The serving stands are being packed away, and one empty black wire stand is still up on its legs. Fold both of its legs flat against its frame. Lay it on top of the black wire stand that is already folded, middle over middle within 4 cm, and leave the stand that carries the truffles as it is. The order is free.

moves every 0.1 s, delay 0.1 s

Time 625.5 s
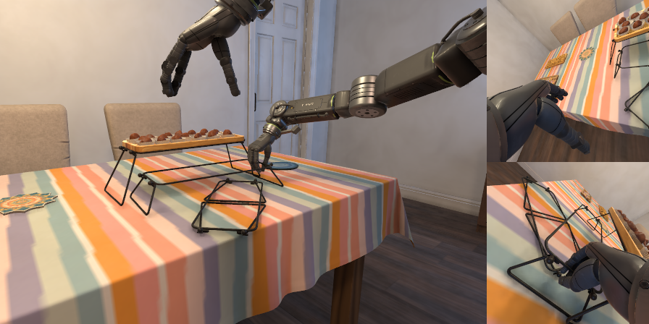C513 R514560490500600500417500445001t513532605i518547605m503544605r489543603l477547592e583501454 L483499370500600500599500490081t513510603i518411604m503410605r489410602l476412586e524455293

Rt500504498i500498499m500498499l500499500
Rt502517493i499491496m500495497l500499500
Rt504529484i498484492m501492495
Rt503520491i499489495m501495497l501498499
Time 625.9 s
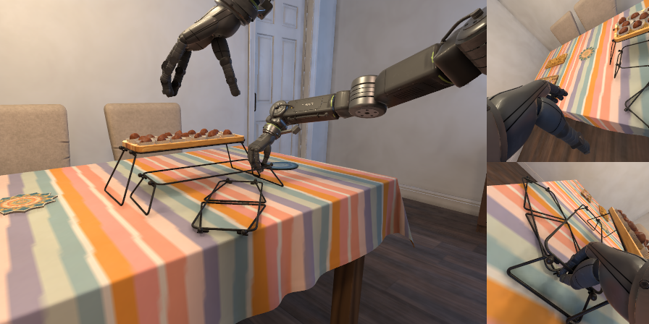C513 R514560490500600500417500445000t513536604i518544605m503541605r490542602l476546592e583501454 L483499370500600500599500490081t513510603i518411604m503410605r489410602l476412586e524455293

Rt502508497i499493498m500498499
Rt503518490i497487494m500493497r500496500e496505496
R501496497500500501500t505530480i497479489m500489495 L501499497500500502500
R499492495t506532478i499477488m501489494 L502499493501500505500e501494493
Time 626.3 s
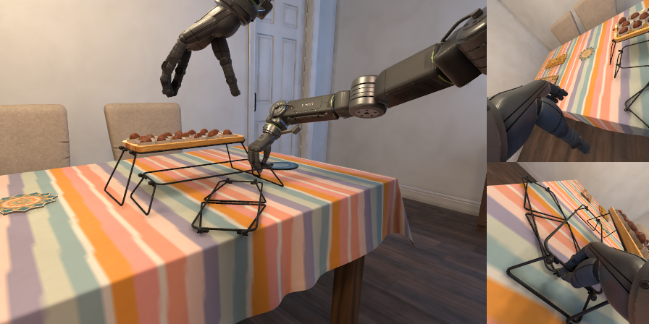C513 R514560490500600500417500445000t512540603i517545606m504541605r489541603l477545592e583501454 L483499370500600500599500490081t513510603i518411604m503410605r489410602l476412586e524455293

R498488491499500502500 L503499489501500508500e502489489
R497483485498501503500e516505503 L504499484502500510500e503482485
R499481478498503504500 L504499482502500512500e506478485
R503480472498506505500 L504499482502500513500e507477487
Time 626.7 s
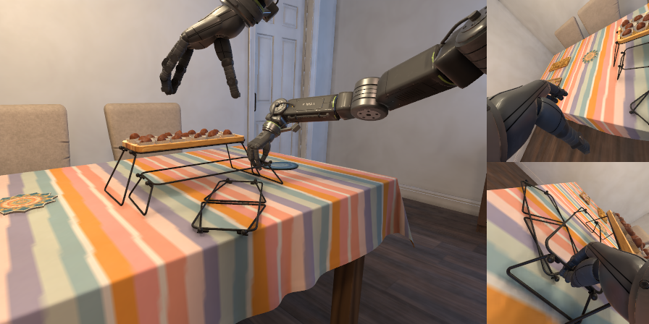C513 R513557488498600499417498445000t511543602i518542605m503539604r490538602l477545592e586503454 L484499368492600501599508490081t513510603i518411604m503410605r489410602l476412586e525451289

R507477466497508506500 L504499483501500512500e508479490
R511472460496508507500 L504499485501500511500e507482492
R511467456494508509500 L503500488501500508500e506487495
R509462454493507510500e545472508 L502500492e503493498
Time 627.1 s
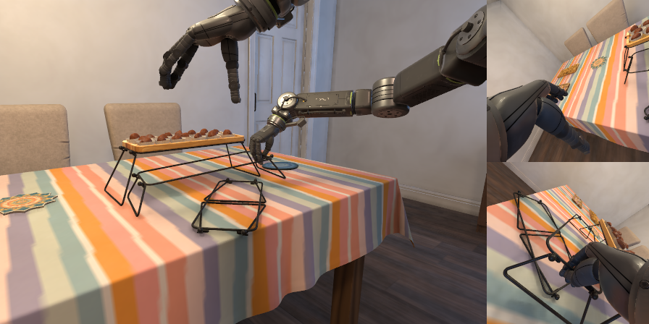C513 R514550478492600497413491452000t511544601i518542605m503539604r490538602l477545592e602500458 L484499363478598502597522490081t513510603i518411604m503410605r489410602l476412586e527444285

R507458453493507512500t507527480e539491500 Le501498501
R504455454493507513500
R503451455493508514500
R499450455494509515500t507526481
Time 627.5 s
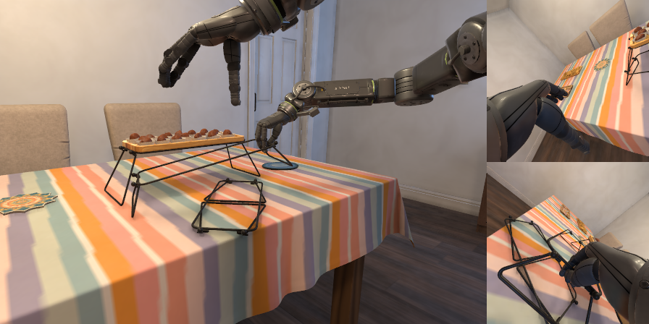C513 R515537463479597491411477460000t511545601i518542605m502539604r490538602l477544591e616495460 L484499361474597503596526490081t513510603i518411604m503410605r489410602l476412586e528442284

R495450455494510516500 L502499499
R491450456494511517500
R488452460495511517500
R488457470495509516500e496522493
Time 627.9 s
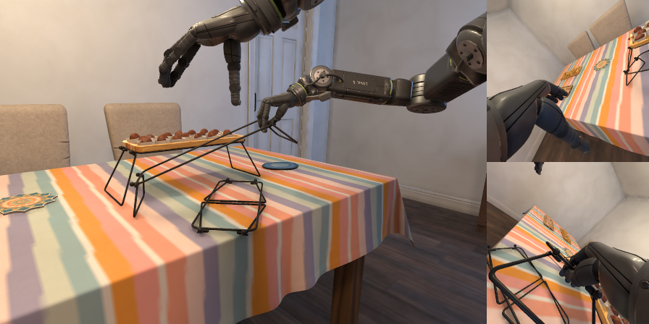C513 R513520448461591489413459473000t511546600i518542605m502539604r490538602l477544591e624499457 L484499361474597503596526490081t513510603i518411604m503410605r489410602l476412586e528442284

R488462480496506515500t507525482e483548484
R488465486496503514500e470564475
R483461488496501516500e462557475
R478455489496500519500e461536483
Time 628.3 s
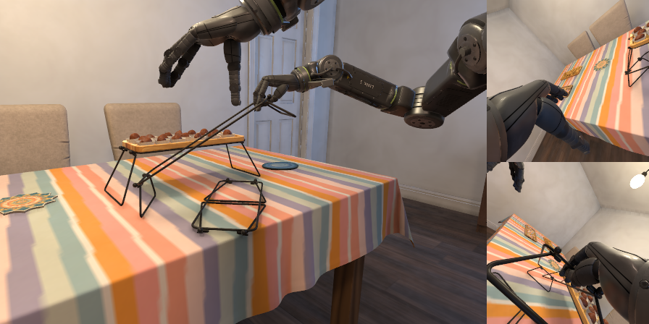C513 R509507440445583489419443483000t511546600i518541605m502539604r490538602l477544591e621511453 L484499361474597503596526490081t513510603i518411604m503410605r489410602l476412586e528442284

R472452491496500522500e460523488
R468452493496500524500e455521486
R463456494495500525500e446526477
R458460493495500525500e442523473
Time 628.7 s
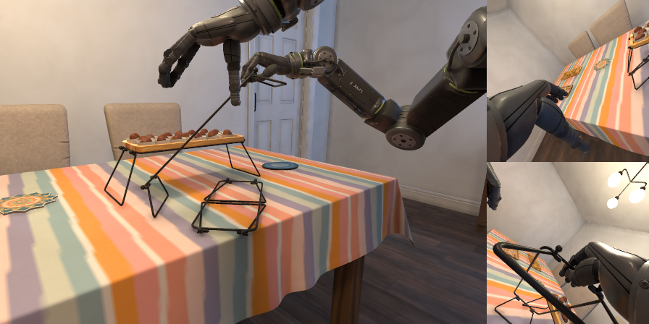C513 R499492437427567485434426486000t511547600i518541605m502539604r490538602l477544591e607522447 L484499361474597503596526490081t513510603i518411604m503410605r489410602l476412586e528442284

R454465492495500525500
R452470492496501525500
R451473493496501525500
R450475493496501525500
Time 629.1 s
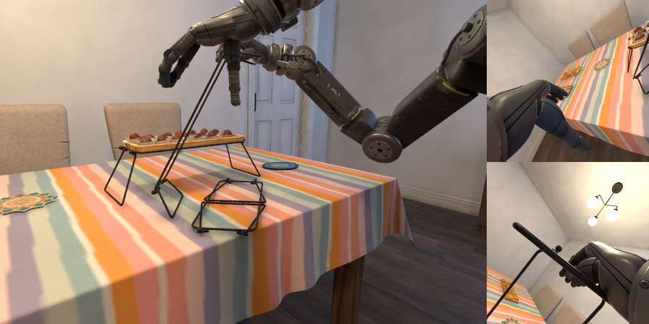C513 R483479435412543481458410491000t511547600i518541605m503539604r490538602l477544591e588528439 L484499361474597503596526490081t513510603i518411604m503410605r489410602l476412586e528442284

R450477494495501524500
R450478495495500524500
R457481494495498523500
R467484492495495522500
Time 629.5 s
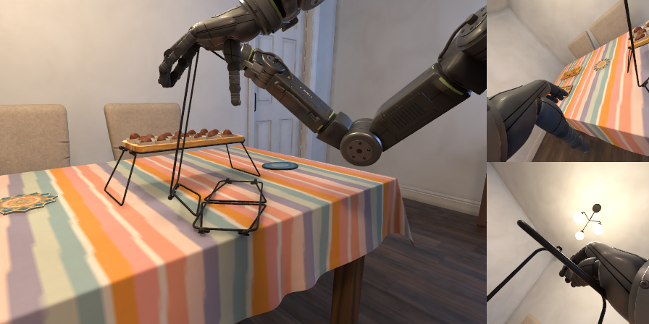C513 R466470433404516479484401496000t511547600i518541605m503539604r490538602l477544591e570527428 L484499361474597503596526490081t513510603i518411604m503410605r489410602l476412586e528442284

R482488491494491520500
R495490490494488519500
R503492491494485517500
R507493491494483516500e486486495
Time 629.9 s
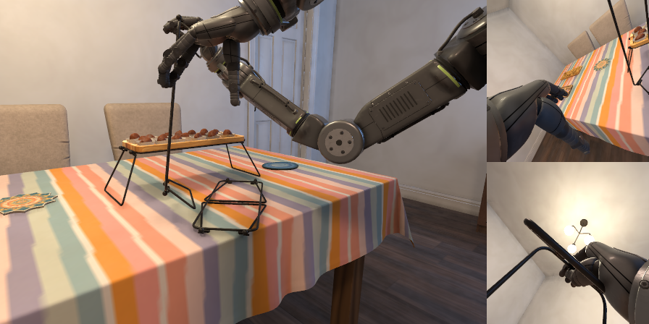C513 R457464430405491470508400502000t511547600i518541604m503539604r490538602l477544591e554524412 L484499361474597503596526490081t513510603i518411604m503410605r489410602l476412586e528442284

R509493491493483515500e489487500
R509493491492483515500
R509493491492483514500
R509494491492483514500
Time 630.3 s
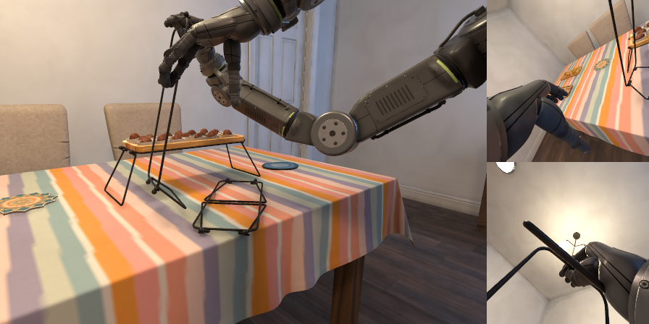C513 R460462426416472454525404514000t511547600i518541604m503539604r490538602l477544591e549520410 L484499361474597503596526490081t513510603i518411604m503410605r489410602l476412586e528442284

R508494492493485512500e491484501
R507495493493487509500e493487504
R505496495496492505500e497492505
R504497497498496503500
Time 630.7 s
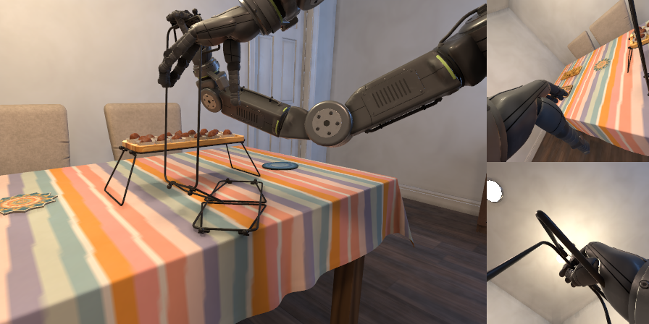C513 R462460424431456443535410528000t511547600i518541604m503539604r490538602l477544591e546515410 L484499361474597503596526490081t513510603i518411604m503410605r489410602l476412586e528442284

hold
hold
Rt505519486i499485492m502492495
Rt503512491i499489495m501494497
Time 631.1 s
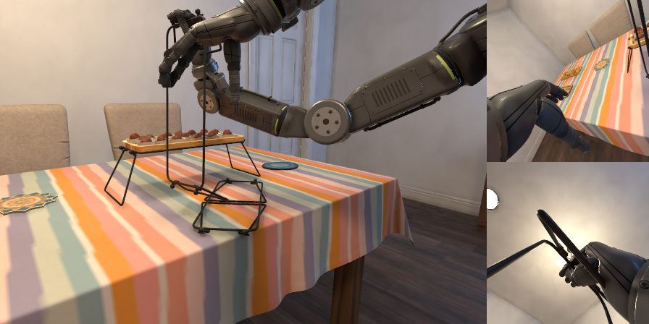C513 R463460423434453442536412531000t511547600i518541604m503539604r490538602l477544591e546514410 L484499361474597503596526490081t513510603i518411604m503410605r489410602l476412586e528442284

Rt503509495i500491497m501495498
Rt506520486i501484492m502492495
Rt507524482i500481489m503490494 L502498498
Rt506524483i497482489 L503498497
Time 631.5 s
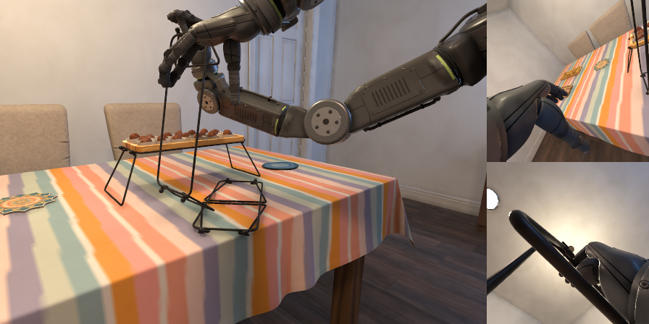C513 R463460423434453442536412531000t511547599i519540605m503538605r490538602l477544591e546514410 L484499361474597503596526490081t513510603i518411604m503410605r489410602l476412586e528442284

hold
Rt507522484
Ri498486492
Rt505517489i499489494m502493496
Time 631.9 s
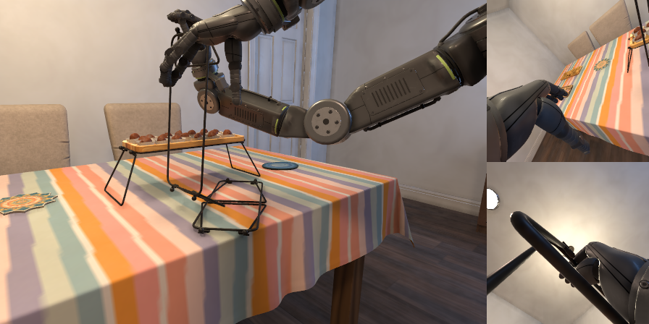C513 R463460423434453442536412531000t511549598i517537603m503538604r490538602l477544591e546514410 L485499361474597503596526490081t513510603i518411604m503410605r489410602l476412586e529442284

Rt503510495i499493496m501495497
Rt502502500i501497497m501498498 L501499499
Rt501494504i502501499m501500500l500501500
Rt500490505i501503500m501500500
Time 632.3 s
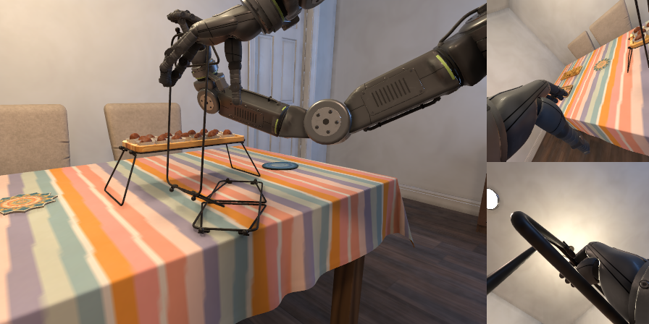C513 R463460423434453442536412531000t511548599i518539603m502538604r490538602l477544591e546514410 L485499361474597503596526490081t513510603i518411604m503410605r489410602l476412586e529442284

Ri500503501
Rl500501500
hold
Rt498492503i501501501
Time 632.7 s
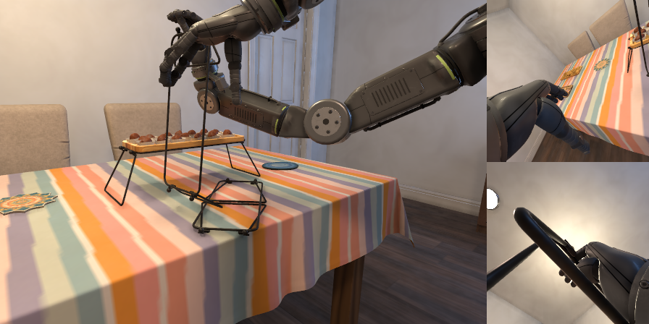C513 R463460423434453442536412531000t512547601i520541603m503539605r490538602l477545591e546514410 L485499361474597503596526490081t513510603i518411604m503410605r489410602l476412586e528442284

Rl500501501
Rt498492502
Rt497492502
Rl500499500
Ri501501501
hold
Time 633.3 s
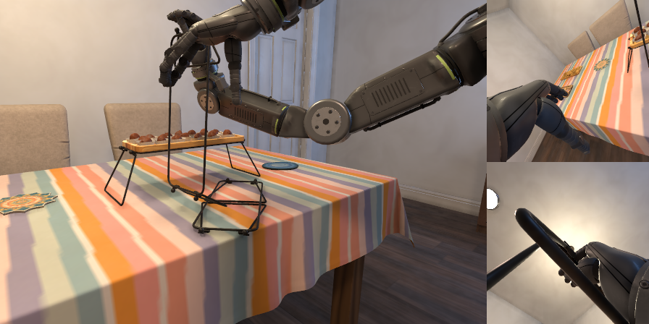C513 R463460423434453442536412531000t512546601i520541604m503539605r490538602l477546592e546514410 L485499361474597503596526490081t513510603i518411604m503410605r489410602l476412586e528442284

hold
R501498498501500499500l500499500
R501498497501500497500
R502498496502500496500
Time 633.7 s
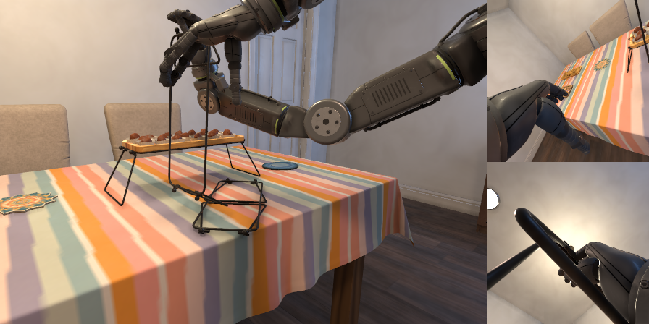C513 R463460423434453441535412531000t512546601i521541604m503538605r490538602l477545592e546514410 L485499361474597503596526490081t513510603i518411604m503410605r489410602l476412586e528442284

R503498494503500496500t496493502
R503498492504500496500i501502501l500499500
R503498490504499496500
R504497488505499495500
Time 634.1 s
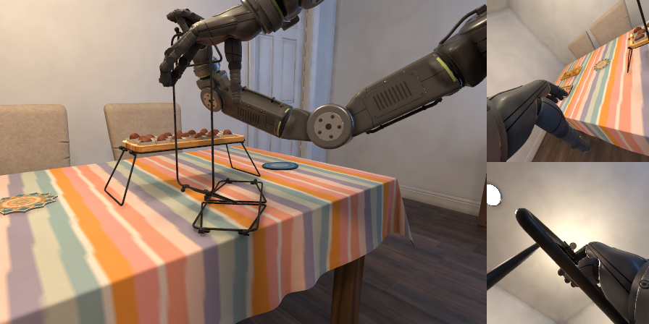C513 R463460422432458440531409528000t512545600i521541605m503538604r490538602l477544592e547516411 L485499361474597503596526490081t513510603i518411604m503410605r489410602l476412586e528442284

R504498486506498493500t496493502l500499500
R504498484509498490500
R505498483512497487500m500502500r500504500l500500499
R505499480514496485500l500501500
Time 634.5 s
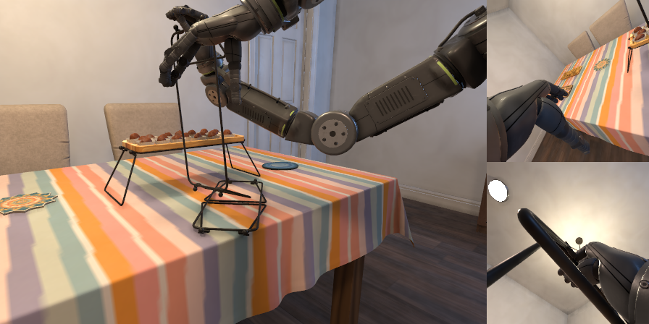C513 R464460417430469436522405521000t512545600i521541605m503538604r490538602l477543592e550519412 L485499361474597503596526490081t513510603i518411604m503410605r489410602l476412586e528442284

R506500479515495484500m501500500r500499500l501500500
R506500478516495484500
R507500478517495484500
R507500478517496484500t495493502m499500500
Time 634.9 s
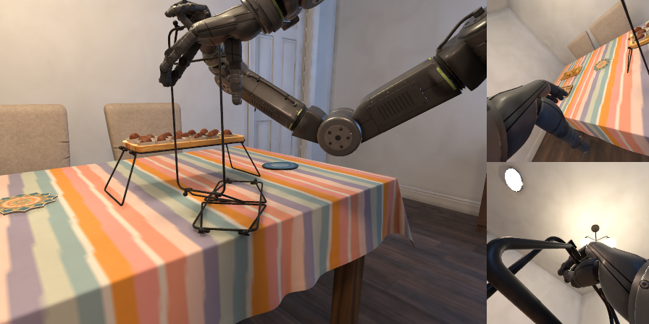C513 R465461410430493429504400505000t513545600i521541605m504538604r489539603l477543592e555520421 L485499361474597503596526490081t513510603i518411604m503410605r489410602l476412586e528442284

R508500479517496484500i501502501l499500500
R508501480517496484500
R508501481517495484500
R507501483517494485500e503472523
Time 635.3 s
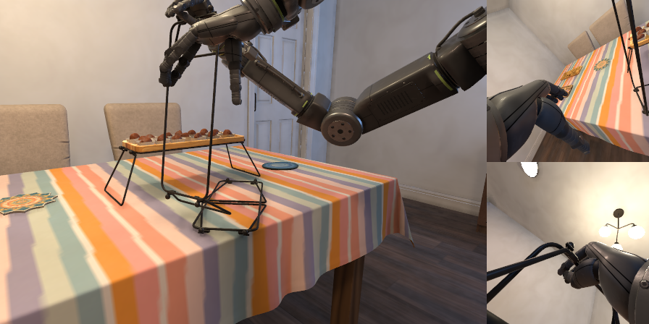C513 R467463403435520427487402486000t512544600i522542605m503538604r490538602l477543592e560515431 L485499361474597503596526490081t513510603i518411604m503410605r489410602l476412586e528442284

R507501484517493486500e498471518
R508501487517491487500e494471512
R508502488517489488500
R508502490516487489500
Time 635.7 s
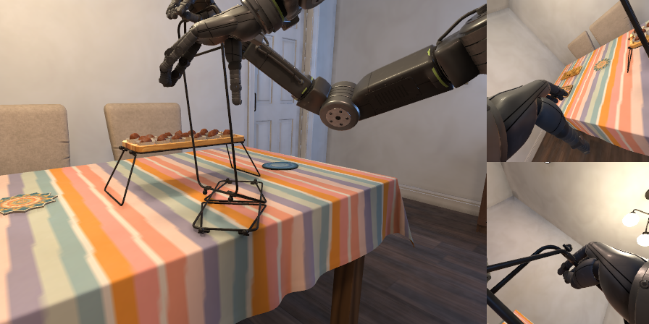C513 R470465398446543428474410465000t512544600i522542605m503538604r490538602l476543592e561506438 L485498361474597503596526490081t513510603i518411604m503410605r489410602l476412586e528442284

R508501491515486490500
R507501494513488491500
R506500495511490493500
R505499497508493496500
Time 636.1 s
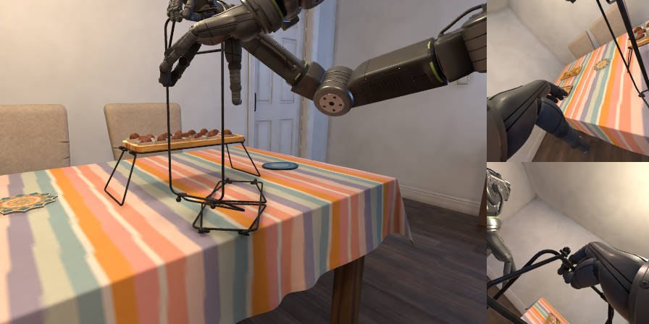C513 R472466396463560429471420447000t512543600i522542605m503537604r490538602l476543592e557498439 L485499361474597503596526490081t513510603i518411604m503410605r489410602l476412586e528442284

hold
hold
Ri500500499
hold
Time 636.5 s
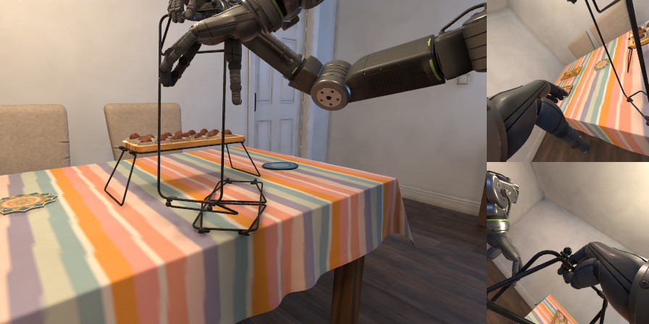C513 R473467396467564431472423442000t512543600i522542605m503537604r490538602l476543592e555494438 L485499361474597503596526490081t513510603i518411604m503410605r489410602l476412586e528441284

hold
hold
hold
hold
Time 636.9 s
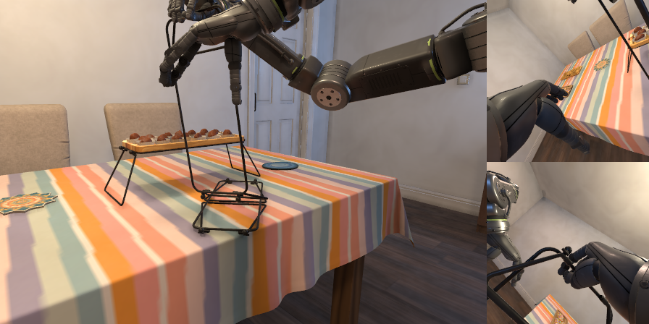C513 R473467396467564431472423442000t512543600i522542604m503537604r490538602l476543592e555494438 L485499361474597503596526490081t513510603i518411604m503410605r489410602l476412586e528441284

hold
hold
hold
hold
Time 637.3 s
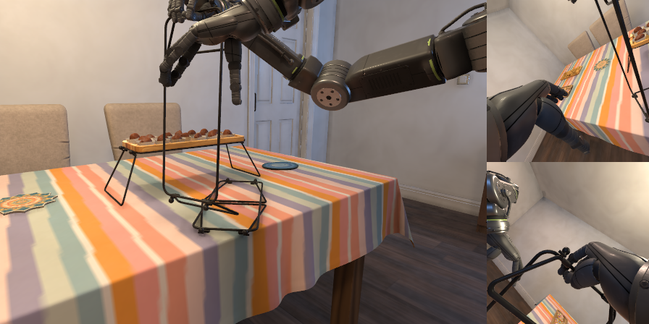C513 R473467396467564431472423442000t512543600i522542604m503537604r490538602l476543592e555494438 L485499361474597503596526490081t513510603i518411604m503410605r489410602l476412586e528442284

hold
hold
Ri499500501
Ri499500500
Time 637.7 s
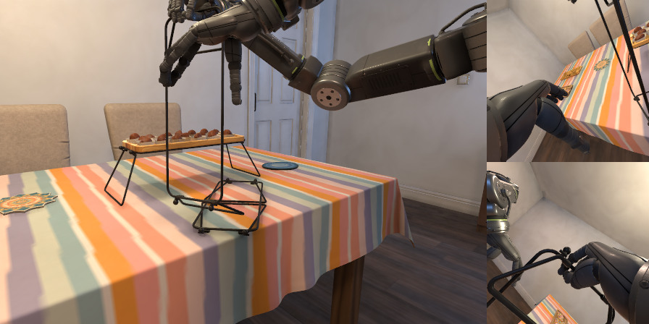C513 R473467396467564431472423442000t512543600i522542604m503537604r490538602l476543592e555494438 L485499361474597503596526490081t513510603i518411604m503410605r489410602l476412586e528441284

hold
hold
hold
hold
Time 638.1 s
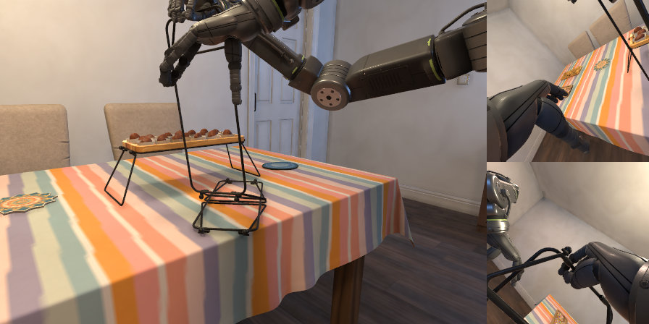C513 R473467396467564431472423442000t512543600i521542604m503537604r490538602l476543592e555494438 L485499361474597503596526490081t513510603i518411604m503410605r489410602l476412586e528441284

hold
hold
hold
hold
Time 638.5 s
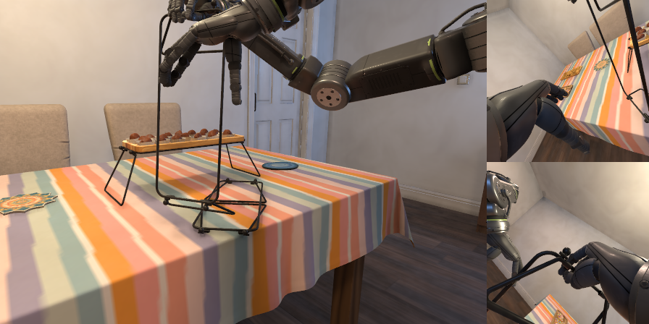C513 R473467396467564431472423442000t512543600i521542604m503537604r490538602l476543592e555494438 L485499361474597503596526490081t513510603i518411604m503410605r489410602l476412586e528441284

hold
hold
hold
hold
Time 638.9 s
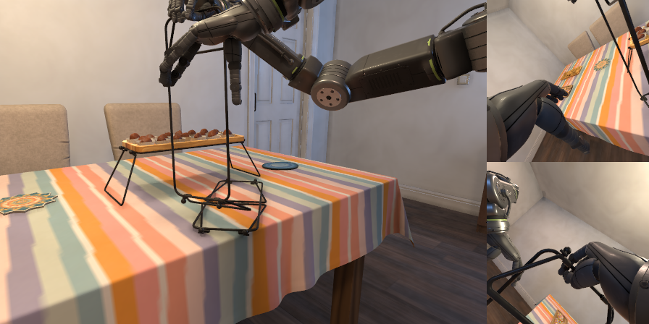C513 R473467396467564431472423442000t512543600i521542604m503537604r490538602l476543592e555494438 L485499361474597503596526490081t513510603i518411604m503410605r489410602l476412586e528441284

hold
hold
hold
hold
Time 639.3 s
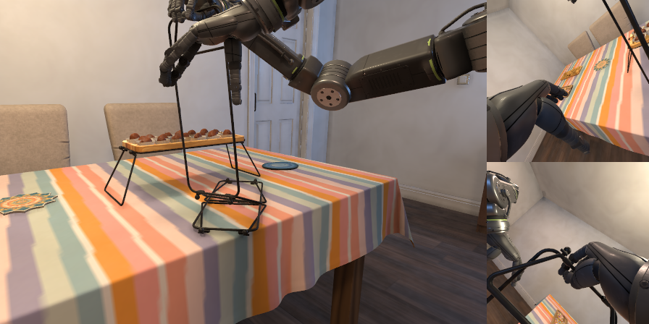C513 R473467396467564431472423442000t512543600i521542604m503537604r490538602l476543592e555494438 L485499361474597503596526490081t513510603i518411604m503410605r489410602l476412586e528441284

Ri501500501
hold
hold
Rt495494501i499500499
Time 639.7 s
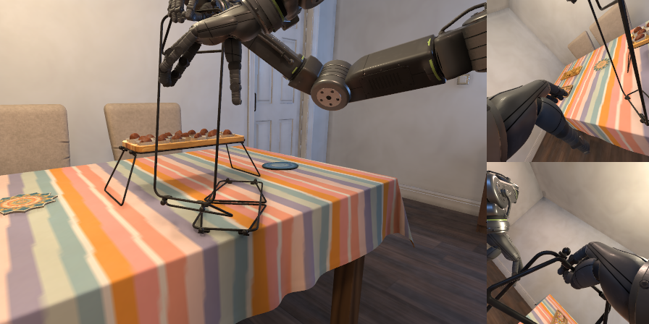C513 R473467396467564431472423442000t512543601i522542605m503537604r490538602l476543592e555494438 L485499361474597503596526490081t513510603i518411604m503410605r489410602l476412586e528441284

Ri499500499
Rm500501501
Rt495495502
hold
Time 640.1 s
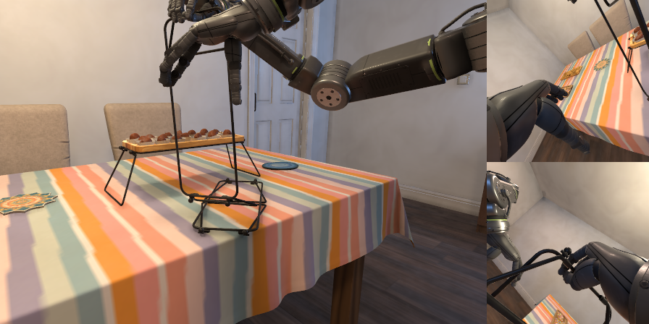C513 R473467396467564431472423442000t512542600i521542604m503537604r490538602l476543592e555494438 L485499361474597503596526490081t513510603i518411604m503410605r489410602l476412586e528441284

hold
hold
hold
hold
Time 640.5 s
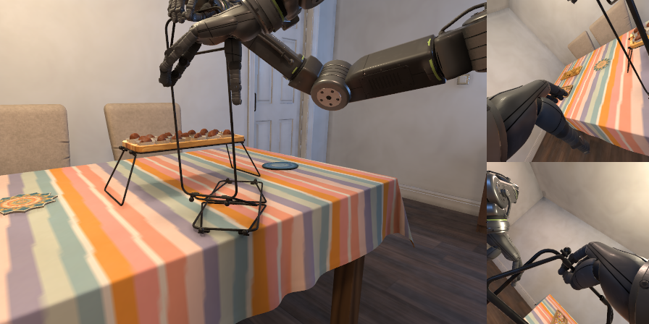C513 R473467396467564431472423442000t512542600i521542605m503537604r490538602l476543592e555494438 L485499361474597503596526490081t513510603i518411604m503410605r489410602l476412586e528441284

hold
hold
hold
hold
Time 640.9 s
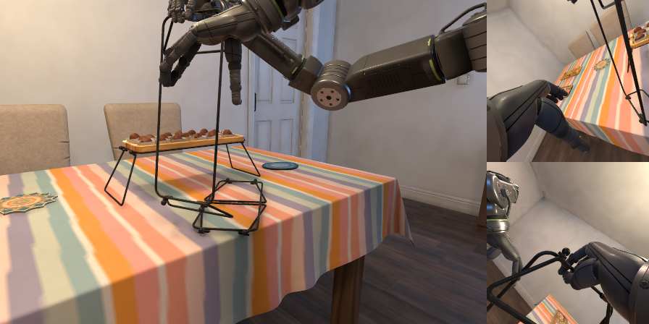C513 R473467396467564431472423442000t512542600i521543605m503537604r490538602l476543592e555494438 L485499361474597503596526490081t513510603i518411604m503410605r489410602l476412586e528441284

hold
hold
hold
hold
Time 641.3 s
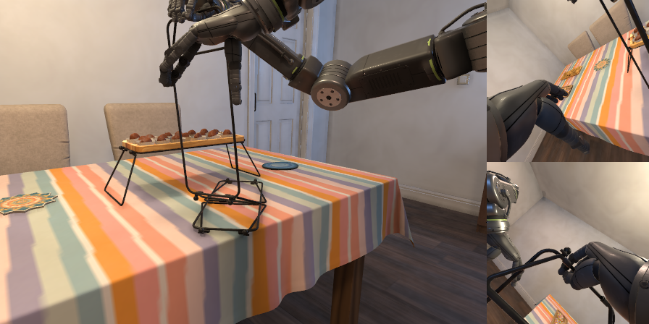C513 R473467396467564431472423442000t512542600i521543605m503537604r490538602l476543592e555494438 L485499361474597503596526490081t513510603i518411604m503410605r489410602l476412586e528441284

hold
Ri500499500
hold
hold
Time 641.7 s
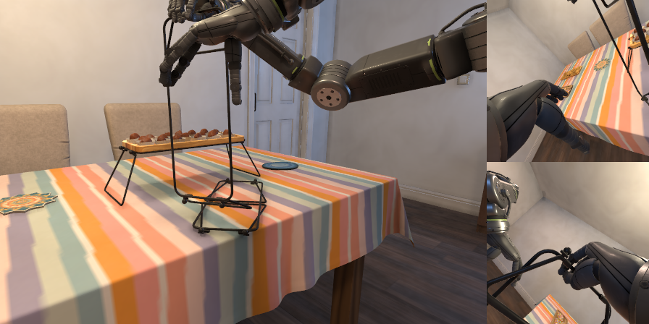C513 R473467396467564431472423442000t512542600i521542605m503537604r490538602l476543592e555494438 L485499361474597503596526490081t513510603i518411604m503410605r489410602l476412586e528441284

hold
hold
hold
hold
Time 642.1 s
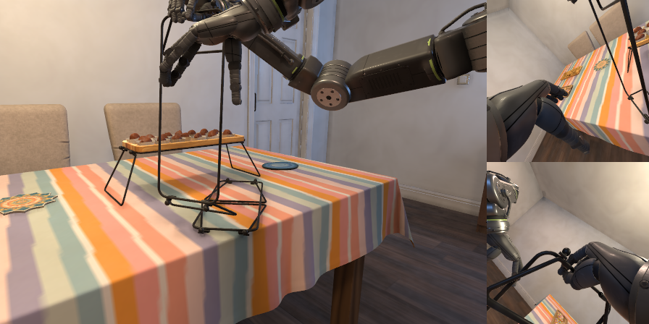C513 R473467396467564431472423442000t512542600i522542605m503537604r490538602l476543592e555494438 L485499361474597503596526490081t513510603i518411604m503410605r489410602l476412586e528441284

hold
hold
hold
hold
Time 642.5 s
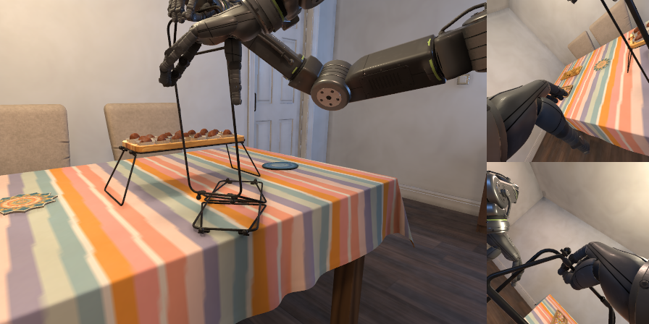C513 R473467396467564431472423442000t512542600i522542605m503537604r490538602l476543592e555494438 L485499361474597503596526490081t513510603i518411604m503410605r489410602l476412586e528441284

hold
Rm500502501
hold
Ri499499500
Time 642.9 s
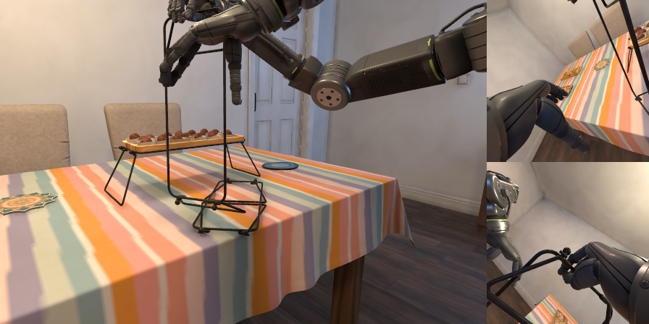C513 R473467396467564431472423442000t512542600i522542605m503537604r490538602l476543592e555494438 L485499361474597503596526490081t513510603i518411604m503410605r489410602l476412586e528441284

Rt495495501
hold
hold
hold
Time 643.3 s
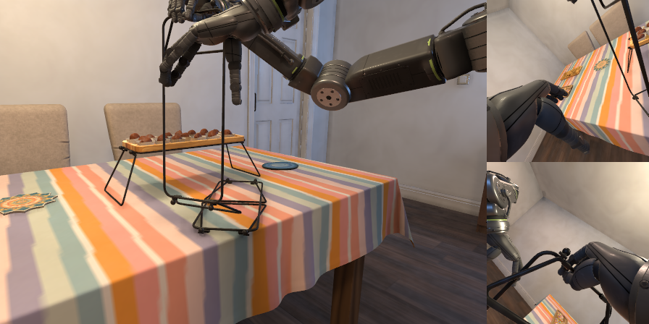C513 R473467396467564431472423442000t512542600i521542605m503537604r490538602l476543592e555494438 L485499361474597503596526490081t513510603i518411604m503410605r489410602l476412586e528441284

hold
hold
Rm499502501
Ri500500499
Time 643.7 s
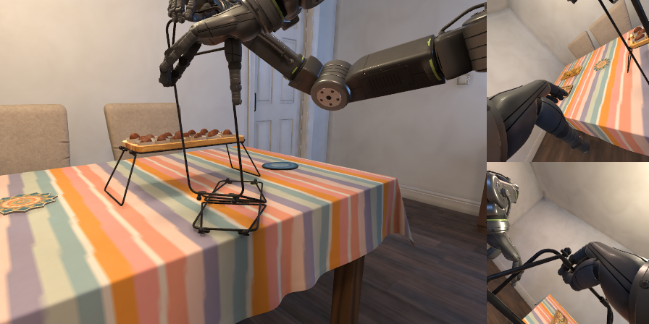C513 R473467396467564431472423442000t512542600i521542605m503537604r490538602l476543592e555494438 L485499361474597503596526490081t513510603i518411604m503410605r489410602l476412586e528441284

hold
hold
Rt496495501
hold
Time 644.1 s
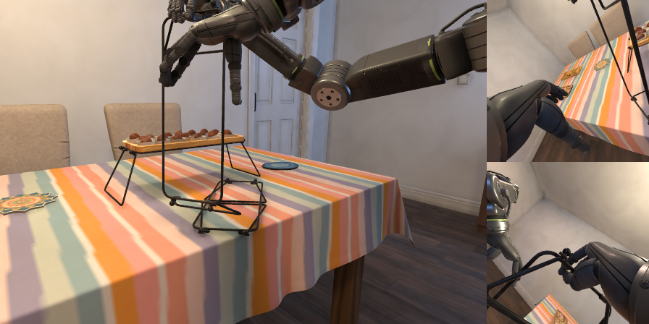C513 R473467396467564431472423442000t512542600i521542604m503537604r490538602l476543592e555494438 L485499361474597503596526490081t513510603i518411604m503410605r489410602l476412586e528441284

hold
Rm500502501
hold
hold
